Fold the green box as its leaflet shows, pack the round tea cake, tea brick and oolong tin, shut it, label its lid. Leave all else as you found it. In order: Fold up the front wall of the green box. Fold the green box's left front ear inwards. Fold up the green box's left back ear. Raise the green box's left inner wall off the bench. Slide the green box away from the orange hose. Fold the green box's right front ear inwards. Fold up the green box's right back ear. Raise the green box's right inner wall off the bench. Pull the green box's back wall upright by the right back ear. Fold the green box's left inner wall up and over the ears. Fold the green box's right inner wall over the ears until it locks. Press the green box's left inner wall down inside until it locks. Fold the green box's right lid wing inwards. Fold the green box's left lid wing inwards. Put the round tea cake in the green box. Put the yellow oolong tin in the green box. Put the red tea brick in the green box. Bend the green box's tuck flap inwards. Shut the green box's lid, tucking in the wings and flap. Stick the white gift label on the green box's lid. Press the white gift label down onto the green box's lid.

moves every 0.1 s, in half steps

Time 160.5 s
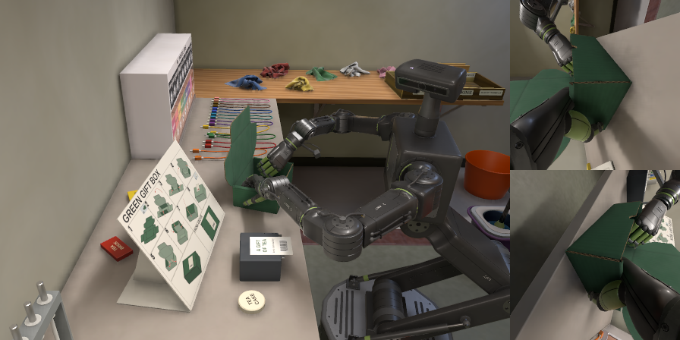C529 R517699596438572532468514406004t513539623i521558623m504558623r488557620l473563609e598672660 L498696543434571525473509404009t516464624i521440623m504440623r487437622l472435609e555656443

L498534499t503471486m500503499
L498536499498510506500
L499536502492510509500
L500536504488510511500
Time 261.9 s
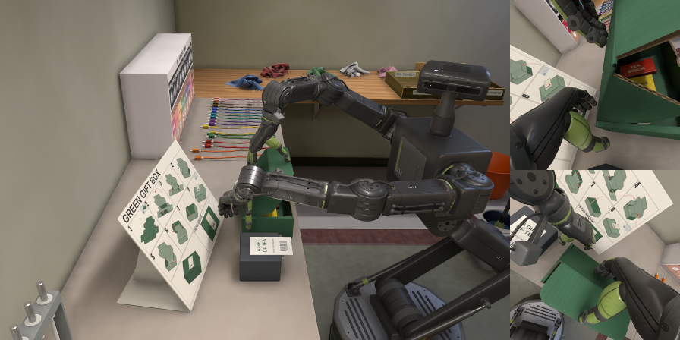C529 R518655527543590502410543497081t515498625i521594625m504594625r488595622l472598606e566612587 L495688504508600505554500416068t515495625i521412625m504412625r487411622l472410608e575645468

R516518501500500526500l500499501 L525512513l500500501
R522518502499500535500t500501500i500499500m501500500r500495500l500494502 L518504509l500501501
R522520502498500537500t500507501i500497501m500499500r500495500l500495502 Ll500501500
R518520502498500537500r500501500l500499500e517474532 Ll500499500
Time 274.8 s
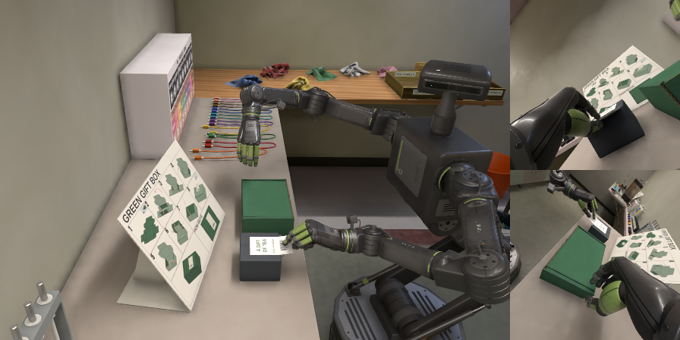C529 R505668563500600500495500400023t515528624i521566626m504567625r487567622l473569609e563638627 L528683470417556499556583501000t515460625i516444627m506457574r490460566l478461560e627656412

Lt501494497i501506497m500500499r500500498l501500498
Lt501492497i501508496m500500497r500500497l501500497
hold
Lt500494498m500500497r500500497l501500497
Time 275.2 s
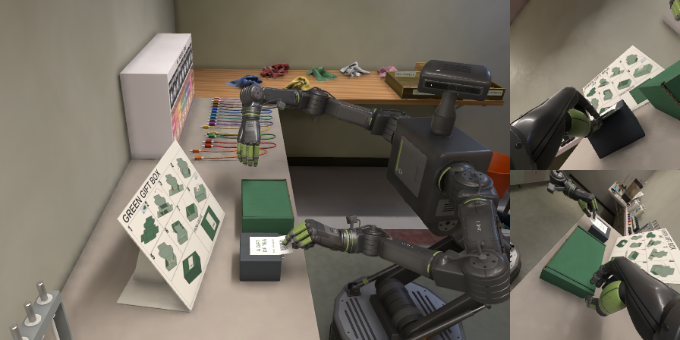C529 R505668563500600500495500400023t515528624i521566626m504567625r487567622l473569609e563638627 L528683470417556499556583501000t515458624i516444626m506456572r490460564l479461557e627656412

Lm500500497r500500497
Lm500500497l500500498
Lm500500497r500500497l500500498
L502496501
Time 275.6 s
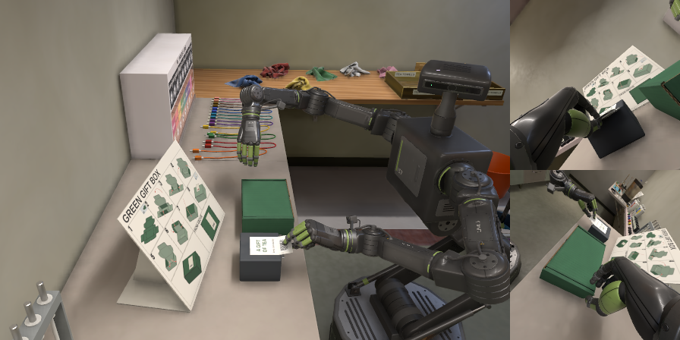C529 R505668563500600500495500400023t515528624i521566626m504567625r487567622l473569609e563638627 L528684470417556499556583501000t515458624i516444625m506456568r490460560l479461555e627656412

L500482500m500500497r500499498l500499498
L497468501e497482501
L492458502
L487452501m500499498r499499499l500499499
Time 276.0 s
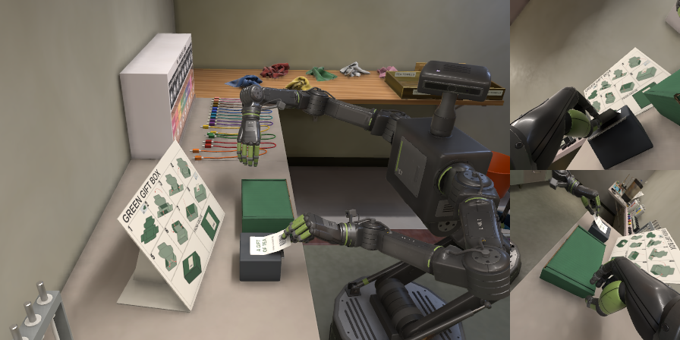C529 R505668563500600500495500400023t515528624i521566626m504567625r487567622l473569609e563638627 L526677470417556499556583501000t515457624i516446625m506456566r491459559l479460553e627653412

L483452501
R502498501 L478452500
L474456500t501496499r500499499
L472456499
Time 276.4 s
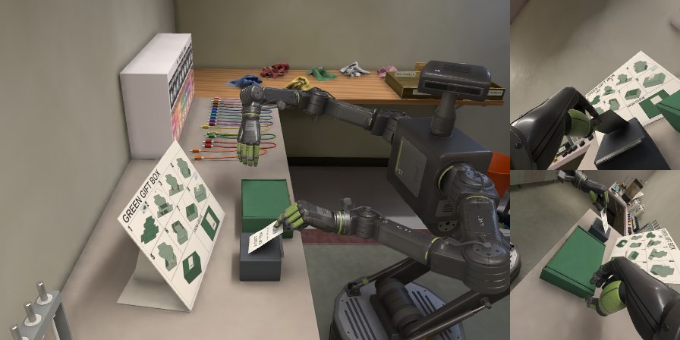C529 R505668563500600500495500400023t515528624i521566626m504567625r487567622l473569609e563638627 L521667469417556499556583501000t515457624i516446625m506455565r490458558l478459552e625650413

L478454500
L488448504e489474507
L497448519e486470508
L501454539497500501500
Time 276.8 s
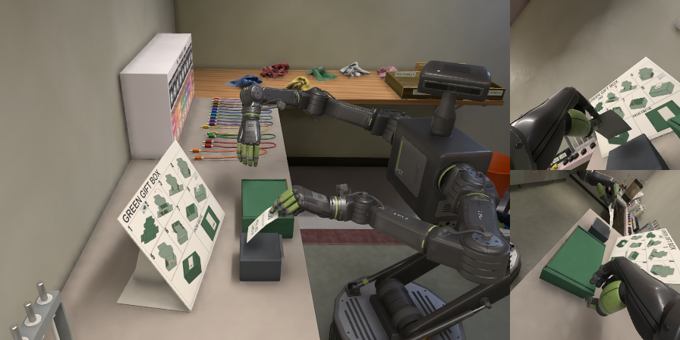C529 R505669563500600500495500400023t515528624i521566626m504567625r487567622l473569609e563638627 L518657472417556499556583501000t515457624i516446625m506455565r490458558l478459552e622645414

L502474568499498502500
L502490591
L502500601499498502500e416486551
L504500602e415486560
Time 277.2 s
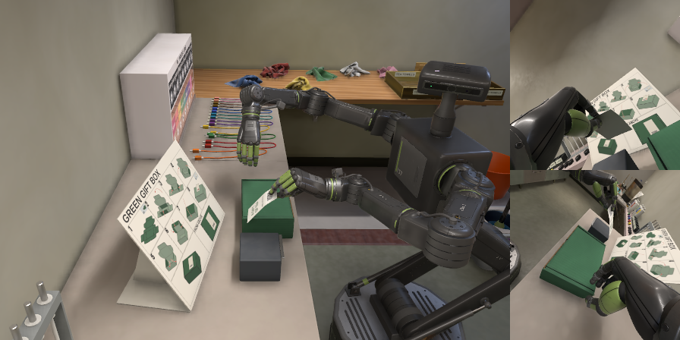C529 R504668563500600500495500400023t515528624i521566626m504567625r487567622l473569609e563638627 L518655492417555498555584501000t515457624i516446625m506455565r490458558l478459552e607641422

L505498600e418492569
L503500599501500503500e422496574
L503498599e428498580
L504498598501498503500e433500588
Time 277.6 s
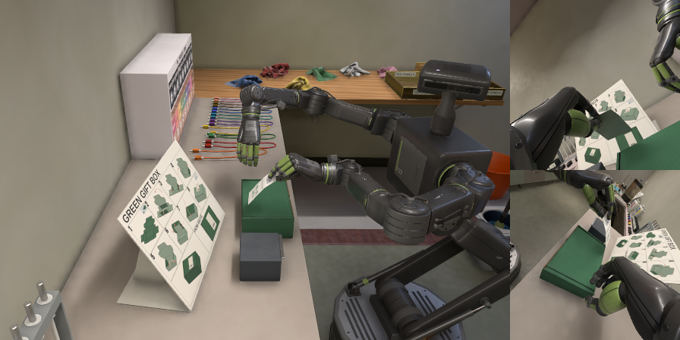C529 R505669563500600500495500400023t515528624i521566626m504567625r487567622l473569609e563638627 L518655514416554498554584502000t515457624i516446625m506455565r490458558l478459552e590640439

L503502599e438502594
L502500594e449504591
L501508577499500502500e462510578
L497518553e475516558
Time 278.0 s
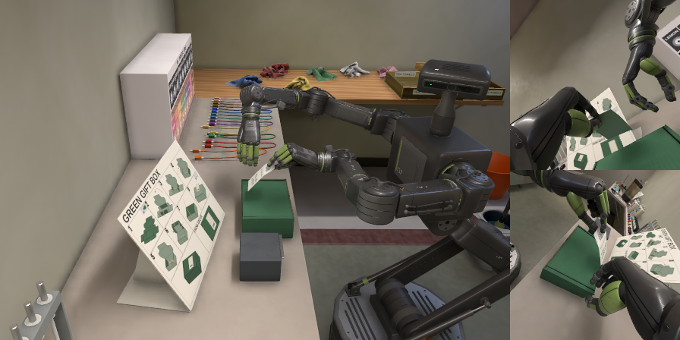C529 R504669564500600500495500400023t515528624i521566626m504567625r487567622l473569609e563638627 L518657533415553497553585502000t515457624i516446625m506455565r490458558l478459552e578641458

L497514527e488510530
hold
hold
hold
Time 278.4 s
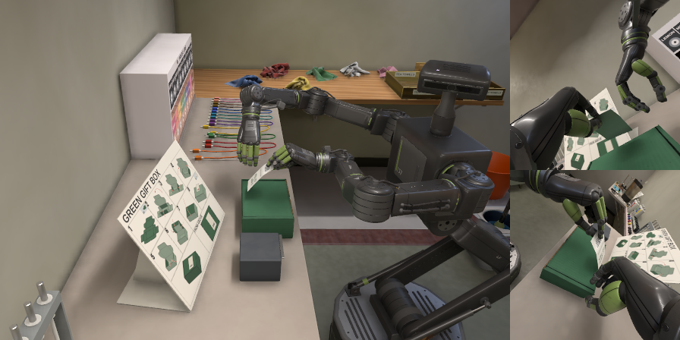C529 R505668563500600500495500400023t515528624i521566626m504567625r487567622l473569609e563638627 L517659535415553497553585502000t515457624i516446625m506455565r490458558l478459552e577642462

hold
hold
L502498497
L502500494
L502500497
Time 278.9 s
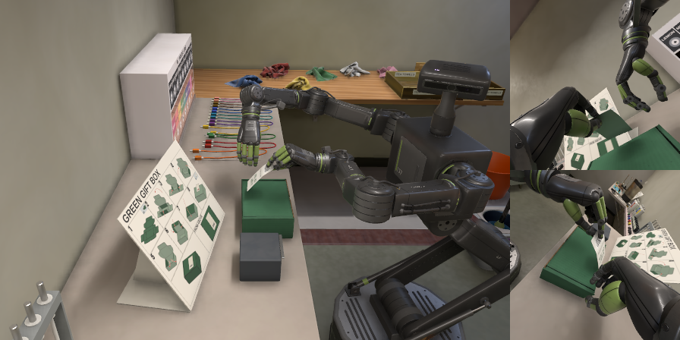C529 R504668564500600500495500400023t515528624i521566626m504567625r487567622l473569609e563638627 L517659535415553497553585502000t515457624i516446625m506455565r490458558l478459552e577642461

hold
hold
hold
L504508498506496502500
L506518499511494502500
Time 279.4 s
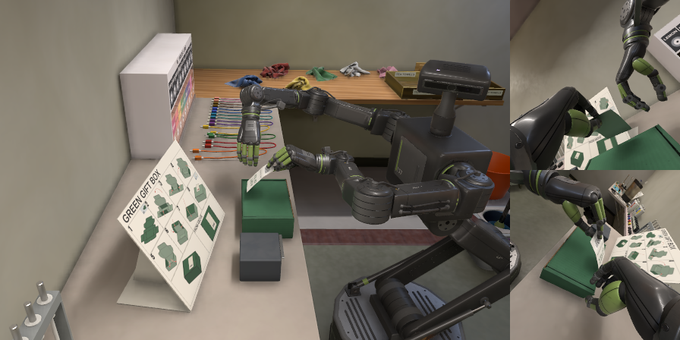C529 R505668564500600500495500400023t515528624i521566626m504567625r487567622l473569609e563638627 L518660535415553497553585505000t515457624i516446625m506455565r490458558l478459552e577643462

L507522500512494500500
L508520498512494500500
L508522498509496501500
R504498493 L508524498e498512503
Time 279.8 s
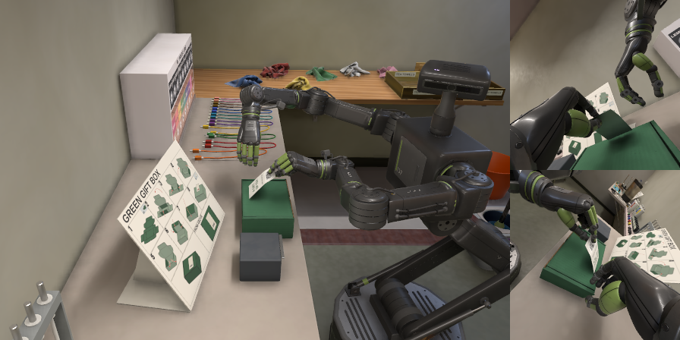C529 R504669564500600500495500400023t515528624i521566626m504567625r487567622l473569609e563638627 L519665535415553498552584513000t515457624i516446625m506455565r490458558l478459552e576649463

R507504467 L514524500
R509512437 L522526500
R512516422 L521530497
R513514420 L518530497
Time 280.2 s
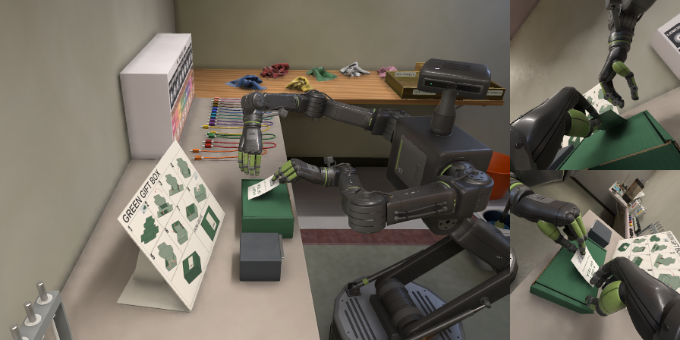C529 R506671550501600500495500400023t515528624i521566626m504567625r487567622l473569609e561638622 L522672535415553498552584513000t515457624i516446625m506455565r490458558l478459552e576653464

R512514425 L513530499
R513516428501500503500e491498459 L507530500e501514506
R511524441 L503518499
R509530460
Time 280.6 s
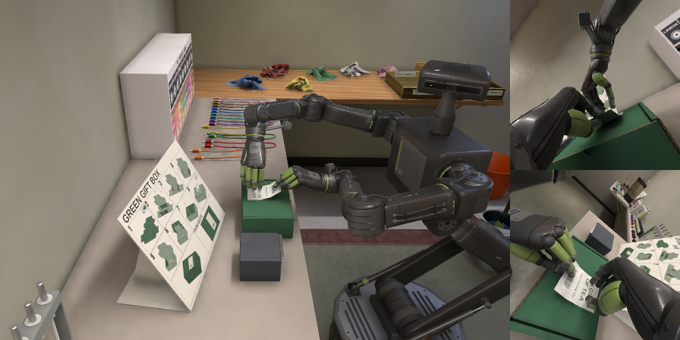C529 R508677536500600500495500400023t515528624i521566626m504567625r487567622l473569609e558639613 L523678535415553498552584513000t515457624i516446625m506455565r490458558l478459552e575656465

R506530480
R502526494 L503498499
R502520501
R502516501
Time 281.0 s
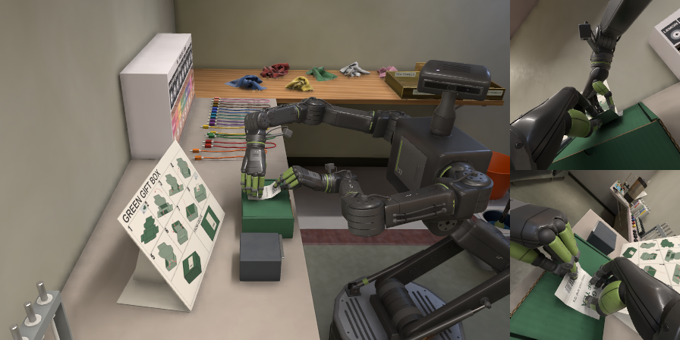C529 R509681534500600499495499400023t515528624i521565625m504567625r487567622l473569609e558642612 L523678535415553498552584513000t515458624i516446625m506455565r490458558l478459552e575656465

hold
hold
Ri500503500
Ri500504501
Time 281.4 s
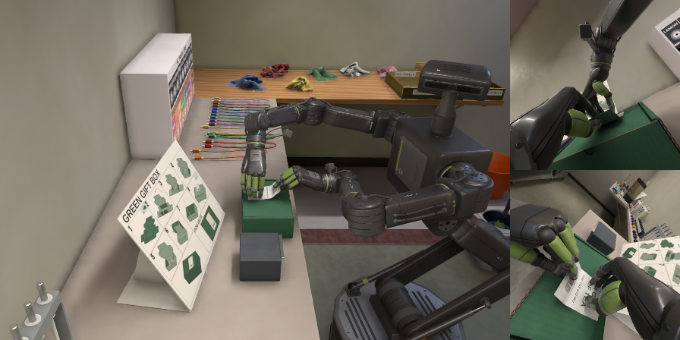C529 R509681534500600499495499400022t515528624i521564624m504567625r487567622l473569609e558642612 L524678535415553498552584513000t515458624i516446625m506455565r490458558l478459552e576656465

Lt501496499i501505499
Lt500499500i500502500
Rt500504499i500501500m500499500 L500496500t500501500i500499500
Rt500506499i500499500 L500494500t500503500i499496500
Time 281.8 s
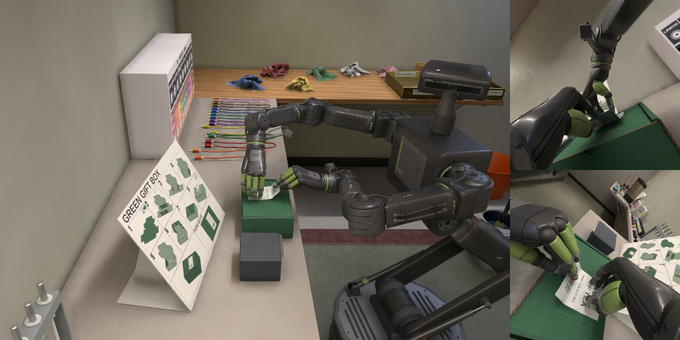C529 R509681534500600499495499400021t515529624i521565624m504566625r487567622l473569609e558642612 L523677535415553498552584513000t514460625i516446625m506455564r490458558l478459552e576656465

R501512503 Lt500505500i499494500
L503494499t501513499i499488500m500500502r500502503l500502502
Rt501501500m500499500 L503494499t501514499m500503505r500503504l501502503
Rt500499500i500501500 L502494501t501512498m500501504r500501506l501502503
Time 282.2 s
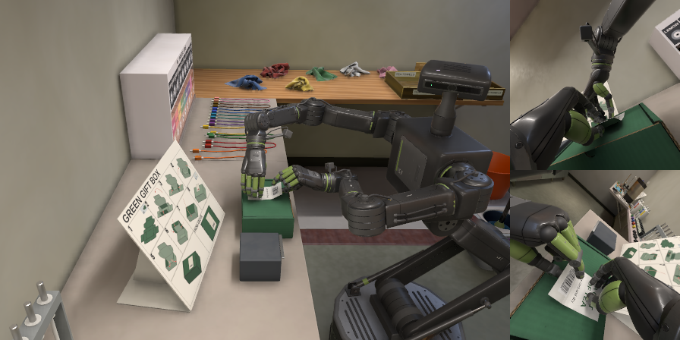C529 R509681534500600499495499400016t515533623i521564624m504565625r487567622l473569609e558642612 L523677535415553498552584513013t514474624i516435625m506457568r490460561l479461555e576655465

Rt500497501i500501501 L502494501l500500505
Ri500502501m500501500 Lt502503499m500500502r500499503
Rt500496501 L504494500t502500500m500500502r500500502
L511494502t502499500m500500502r500500502
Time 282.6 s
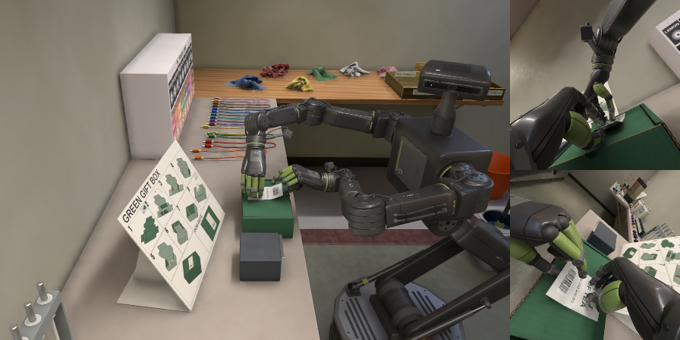C529 R509681534500600499495499400017t515532623i521563624m504566625r487567622l473569609e558642612 L523676535415553497552584513018t515479623i515434625m506457570r490460565l478461559e576655465

L519494503t502497500m500500502
Rt500497501 L524494503t502496500m500500502r500500501
L525494502t501496500m500500502
L528494501499504497500t499497500m500500502
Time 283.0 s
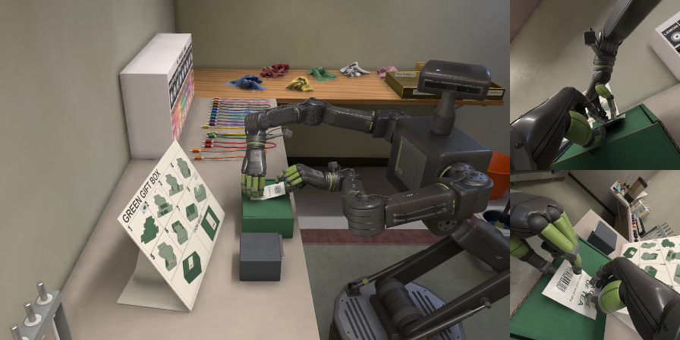C529 R509681534500600499495499400018t518531624i521564625m504566625r487567622l473569609e558642612 L527676535415553498552584512014t517475624i515434625m506457572r490460566l478460559e575656465

L532492501496508495500t499497500m500500502e502486489
L539490499489514491500t498498500e505472477
L540490497484518488500m500499501
L524494499486514491500
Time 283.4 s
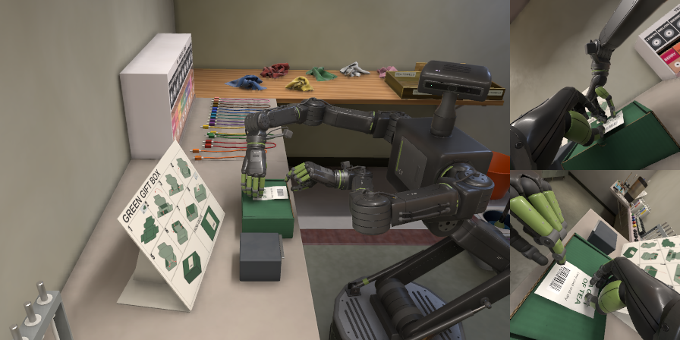C529 R509682534500600500495500400019t518531624i521564625m504566624r487567622l473569609e558643612 L534674535419558502558581500012t515472624i515434625m507457574r490460566l478460559e577651461

hold
hold
hold
L501498498
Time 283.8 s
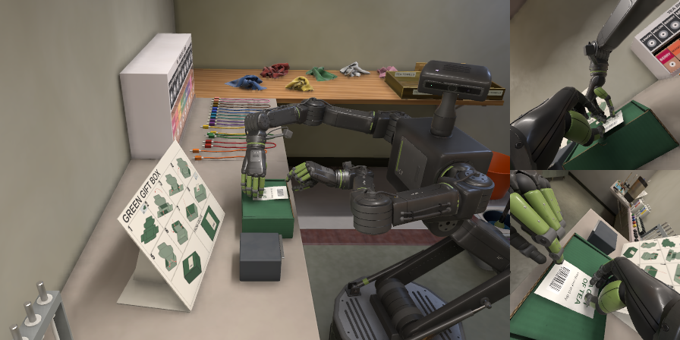C529 R509682534500600500495500400019t518531624i521564625m504566624r487567622l473569609e558642612 L535674535419559502559581498012t515472624i515434625m507456574r490460566l478460559e577650460

hold
R501502503
R501490503
R500484507498500503500t498494501i500505501m500504501r500504501l500503500
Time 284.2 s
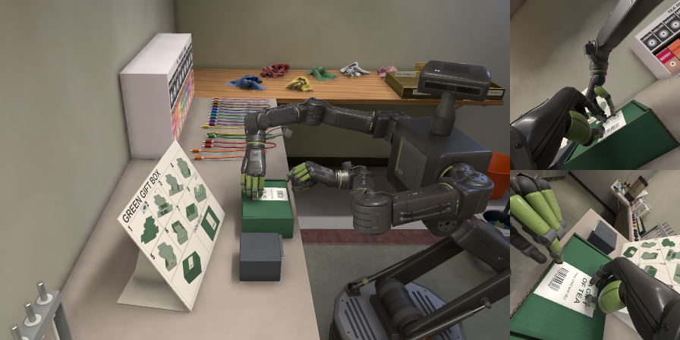C529 R508681534500600500495500400021t516529624i521565625m504566625r487567622l473569609e558642612 L534675535419559502559581498012t515472624i515434625m507456574r490460566l478460559e577650460

R502482515494500510500t499480502i500519503m499518503r500516502l499514500
R504486524491500514500t499466501i500530502m500528503r500533501l500524498
R504490524489500514500t500464498i500532499m500531501r501527501l497531493e513500546
R501494524489502514500i500521497m500521499r500521499l500522493
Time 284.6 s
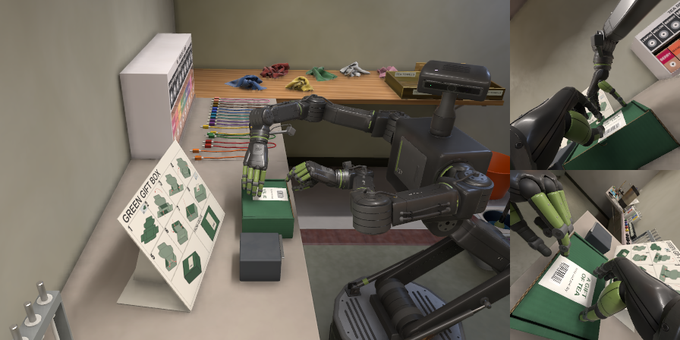C529 R508678539490599493495492400087t515495625i521598627m504596628r488597624l471598606e560642620 L535674535419559502559581498012t515472624i515434625m507456574r490460566l478460559e577650460

R501492524491502514500i500512496m500514497r500512498
R502494523491500514500t500496499i500505498m500507498
R502492523490500515500i500503499
R502492523490500515500 L503498499
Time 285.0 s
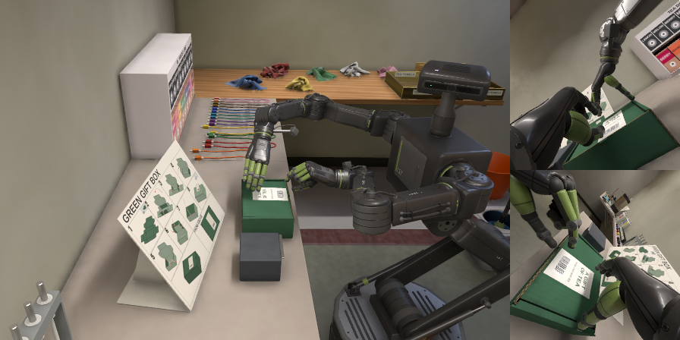C529 R508677544479597486496485401096t515488623i521606624m504606625r487606622l472604602e564644630 L534674535419559502559581498012t515472624i515434625m507456574r490460566l478460559e577650460

R502494523491500514500
R502494523491500514500
R502492523490500515500
R503494521490502515500
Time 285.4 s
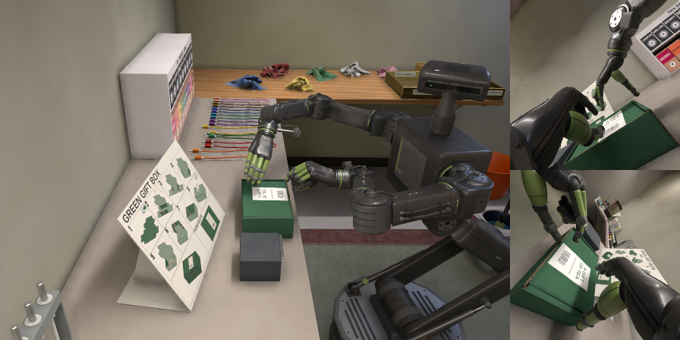C529 R508676549468592479498477403096t515488623i521606624m504606625r487607622l472604602e568647638 L535674535419559502559581498012t515472624i515434625m507456574r490460566l478460559e577650460

R500494522491502514500
R500492522490500512500
R502494520490500512500
R501502513493500512500
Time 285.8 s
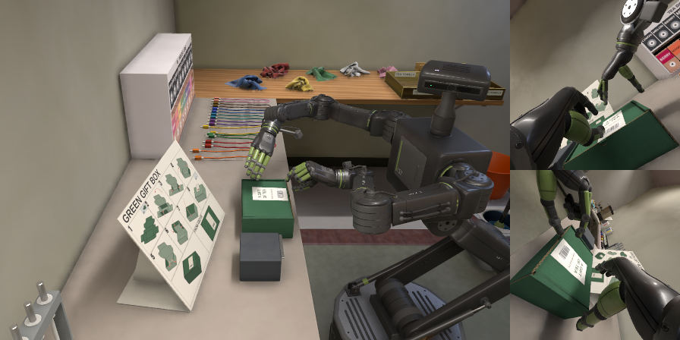C529 R507675554459587473500470405096t515488623i521606624m504606625r487607622l472604602e572650645 L535674536419559502559581498012t515472624i515434625m507456574r490460566l478460559e577650460

R503516502
R502526494
R502530489
R502528489e496504495
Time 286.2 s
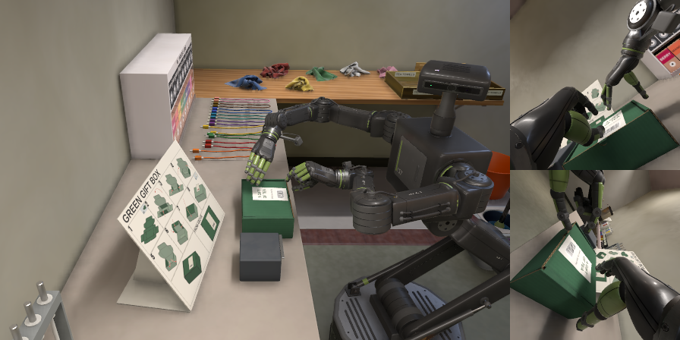C529 R507681552458586472500469405096t515488623i521606624m504606625r487607622l472604602e573653646 L535674535419559502559581498012t515472624i515434625m507456574r490460566l478460559e577650460

R503528488
R503522488
R503518492
R502514497
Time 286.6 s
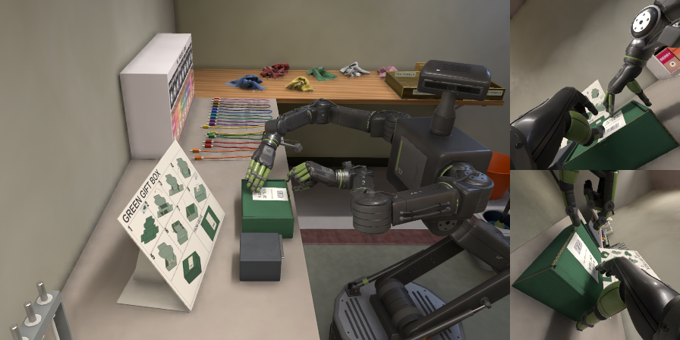C529 R507686551458586472500469405096t515488623i521606624m504606625r487607622l472604602e572654645 L535674535419559502559581498012t515472624i515434625m507456574r490460566l478460559e577650460

R503514499
R503512499
hold
Ri502497501
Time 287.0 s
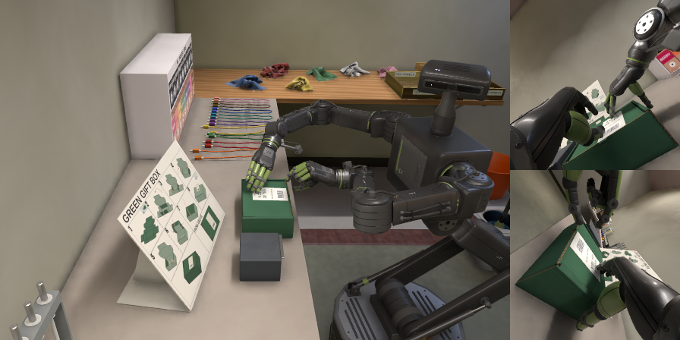C529 R507687551458586471500468405096t515488623i519608623m504606625r487607622l472604602e573656645 L535674536419559502559581498012t515472624i515434625m507456574r490460566l478460559e577650460

hold
Ri503496502
R501508498505502503500i503495502
R504512498505504510500
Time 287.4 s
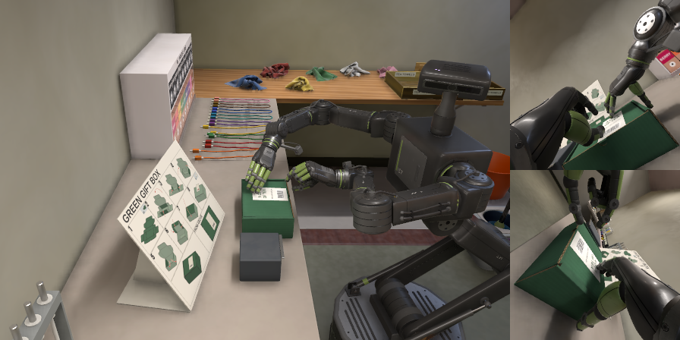C529 R507687551455585471500468405096t515488623i520608623m504606625r487607622l472604602e573656645 L535674536419559502559581498012t515472624i515434625m507456574r490460566l478460559e577650460

R506516499505506515500i503494502
R506518499505506518500
R501518498506504513500i503493503
R497516498i504492503
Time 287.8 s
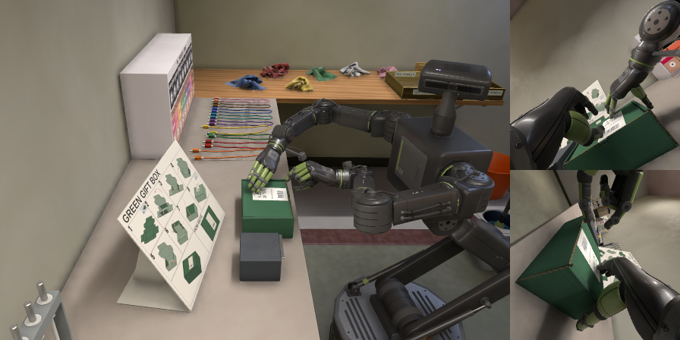C529 R507687551445579472500467406096t515488623i519609623m504606625r487607622l472604602e575656648 L535674536419559502559581498012t515472624i515434625m507456574r490460566l478460559e577650460

R489516498i504491503
R485516498i504490503
R484516499
R482518498i502490503
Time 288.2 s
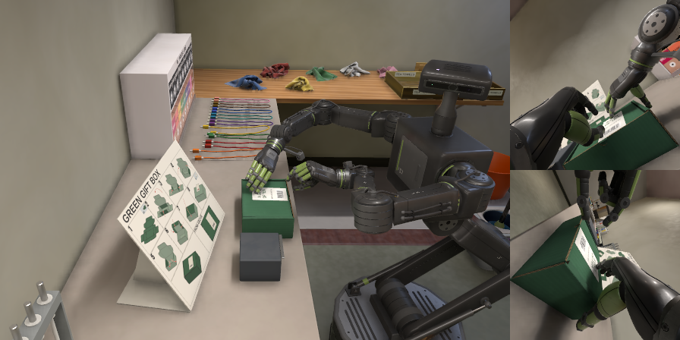C529 R506687551445578471501466406096t515488623i523608623m504606625r487607622l472604602e574656647 L535674536419559502558581498012t515472624i515434625m507456574r490460566l478460559e577650460

R484520499
Ri501488504
R490518501i500486504
Ri500484504
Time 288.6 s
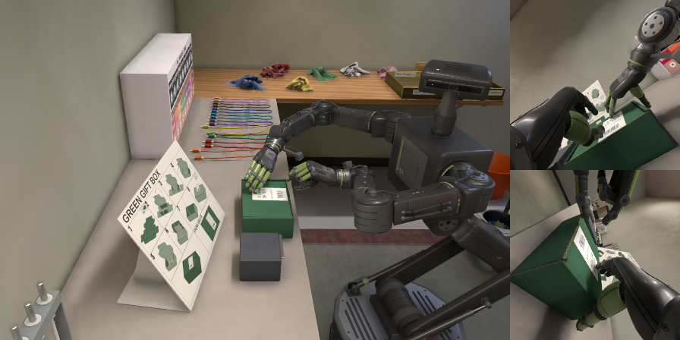C529 R505687550445578470502466406096t515488623i523608623m504606625r487607622l472604602e574657646 L535674536419559502558581498012t515472624i515434625m507456574r490460566l478460559e577650460

R490520501i499483504
R493514503 L505494492501500498500
R502502504i499484504 L521482482
R506484506508504495500i499485504e499472502 L524470463498504492500t500513500i500487500
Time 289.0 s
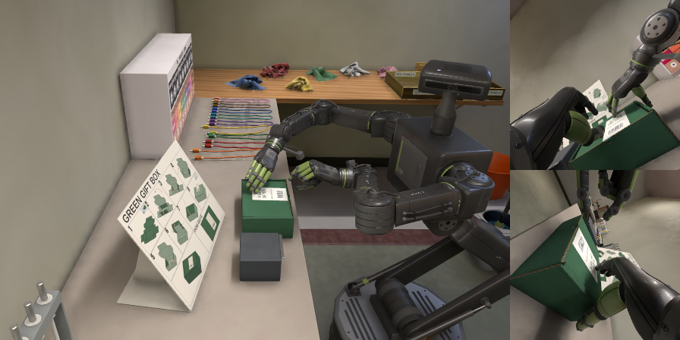C529 R506686550445579471502467406096t515488623i522604624m504606625r487607622l472604602e574656647 L537672534419559503559581498012t515472624i515434625m507456574r490460566l478460559e578649458

R504464512505500492500 L516468441496508481500
R506450513505498489500 L506468428496510473500e563454398
R506440513503496488500i499505499 L500468422495512471500t500505500e580450392
R510452504504496486500t500511502i499495499m500488500r500488500l501491504 L500470422496512469500e589460400
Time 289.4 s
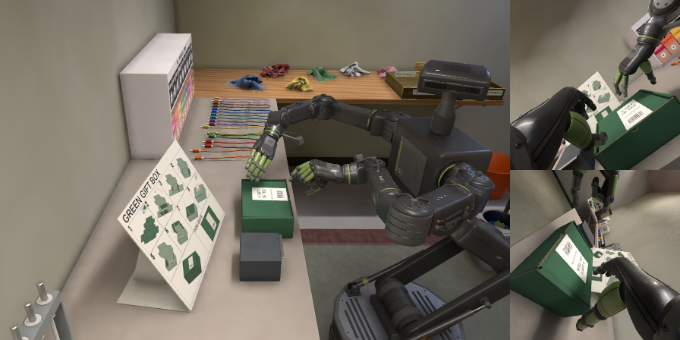C529 R507676553454584473500469405096t515488623i521594627m504606625r487606622l472604602e574650647 L539666517434575506574566489031t515485624i515421625m507456574r490460566l478460559e591640438

R514476490504498486500t500512501i500496498 L497472422496512469500e593466417
R519494481507500485500t500513501m500489500r500489500 L495472421496512469500
R519498481509500486500t500511500i500495499m500488500r500489500l500493503 L496472424496512469500
R520498480509500486500t500511500i500491500m500488500r500489500l500483503 L496472424496512469500
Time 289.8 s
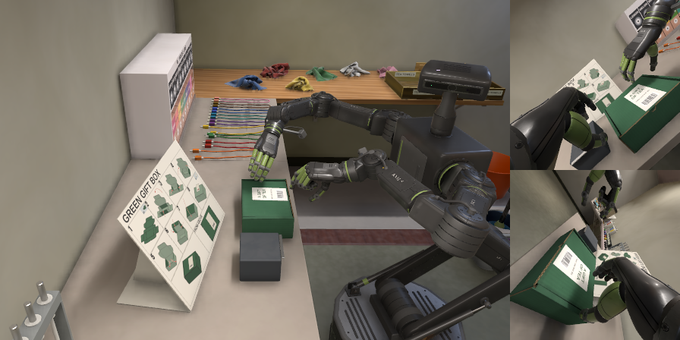C529 R510675550462590476498474403072t515502625i521587626m504592625r487593622l473595607e572647644 L539661502451587509585549482032t515486624i515421625m507456574r490460566l478460559e611634422

R519498481509500486500t500512500i500489500m500488500r500489500l500481502 L494472423494512468500
R519498481509500486500t500511500i500489500m500488500r500489500 L497476441496510476500
R519498481509500486500t500510500i500487500m500488500r500488500l500489500 L502488475
R521498482509498486500t500509500i500494500m500488500r500488500l500494500 L504498498499502497500
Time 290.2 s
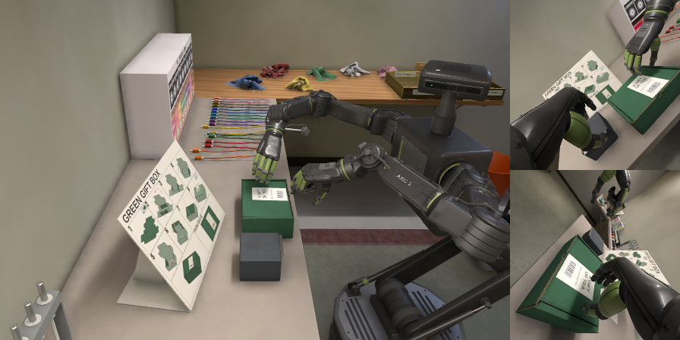C529 R515675546473595484496482402040t515517625i521571626m504574626r487576622l472573609e569644639 L538657490467594510590535474032t515486624i515421625m507456574r490460566l478460559e620632417

R521498482509498486500t500509500i500493500m500494500r500489500l500495500
R519498481509500486500t500509500m500494500r500494500l500497500
R519498481509500486500t500502499i500495499m500498499r500496500
R519498481509500486500t501507498i500494498m500495499
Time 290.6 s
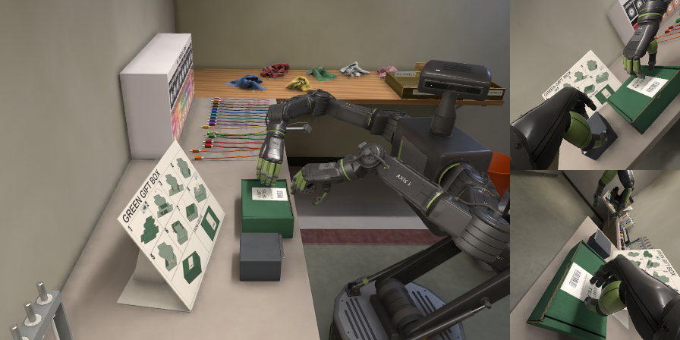C529 R520675542484598490495489401026t515525624i521566625m504568625r487567622l472569609e566641634 L539657490467594510590534474032t515486624i515421625m507456574r490460566l478460559e620632417

R519498481509500486500t500502499i500498499m500499499
R519500481509498486500t500508499i500498500m500498500
R519500481507498488500t500511498i500496499m500498499
R519500481507500488500t501512498i500495499
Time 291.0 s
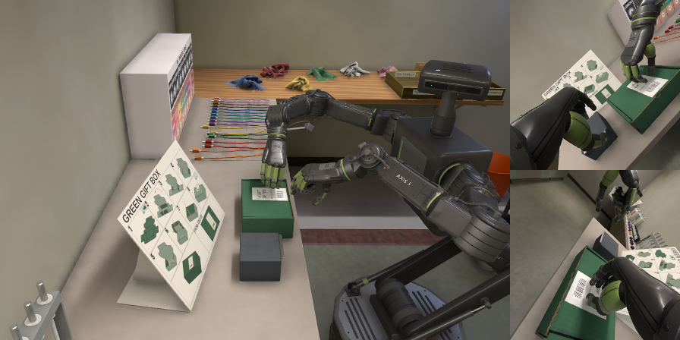C529 R524676538494600496495496400013t515534622i521561624m504565624r487567622l472569609e563639628 L539657490467594510590534474032t515486624i515421625m507456574r490460566l478460559e620632417

R519498481509500486500t500495502i500504501m500501501
R516506486506500490500t499491502
R509518494t499490502e496498491
R502526501
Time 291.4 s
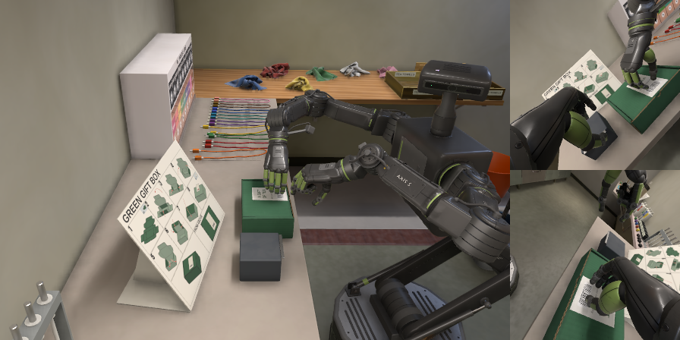C529 R526679535500600501495500400023t515528624i521566626m504566625r487567622l472569609e562638624 L539657490467594510590534474032t515486624i515421625m507456574r490460566l478460559e620632417

R501524503
R502520501
R502516501
R502512501
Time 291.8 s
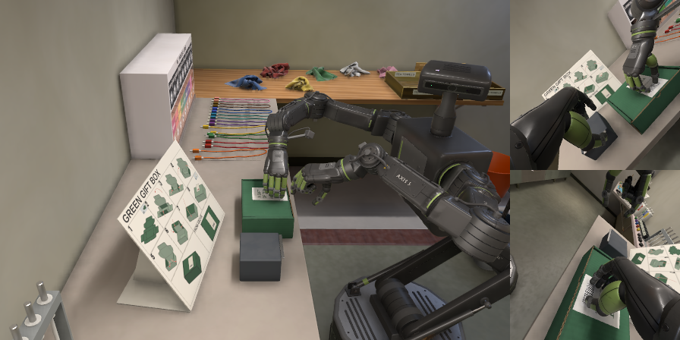C529 R526682535499600500495499400023t515527624i521566625m504565625r487567622l472569609e562640624 L539657490467594510590534474032t515486624i515421625m507456574r490460566l478460559e620632417

R502510504501500498500
hold
Rm500501500
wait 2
Ri500501500
Rm500502501 L500498504
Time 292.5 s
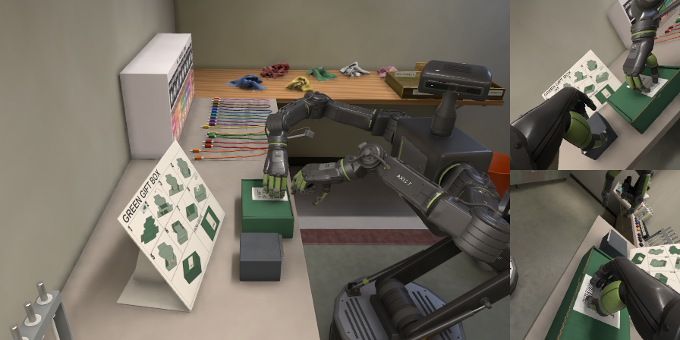C529 R526682535500600499495499400023t515527624i521566625m504566625r487567622l472569609e561640624 L539657490467594510590534474032t515486624i515421625m507456574r490460566l478460559e620632417

Rt501500501
Ri500501500
hold
hold
R490510501t501499500
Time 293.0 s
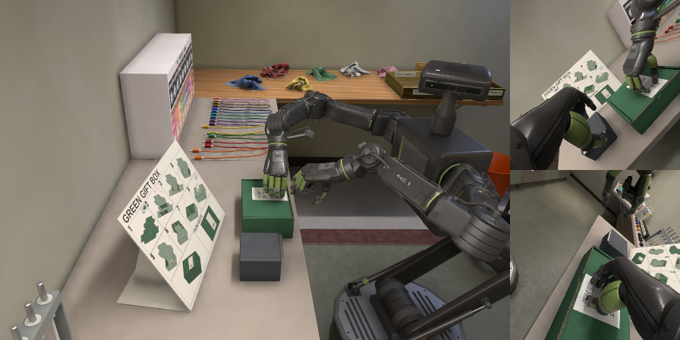C529 R526682535500600500495500400023t515528625i521567625m504566625r487567622l472569609e561640624 L538657491467594510590534474032t515486624i515421625m507456574r490460566l478460559e619632417

R480510502
R473510502t499499500i500499500
R470508502t497499500
R470508502m499502501
